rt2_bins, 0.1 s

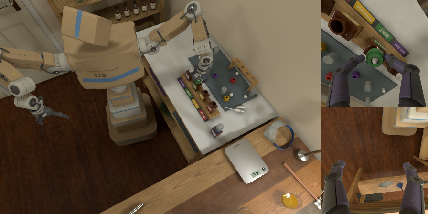R 301 -362 185, 0 0 -100, 0 100 0, 126, tips 0 -74 146, 0 74 147. L 225 545 136, 0 0 -100, -56 -83 0, 42, tips 0 29 146, 0 -29 146. Base. Camera 823 144 1145, -42 10 -90, 25 97 -1

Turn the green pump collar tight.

0 128 128 128 128 128 128 0 128 128 128 128 128 128 128 128 128 128 127 118 186 128 127 128 128 129 128 128 128 128
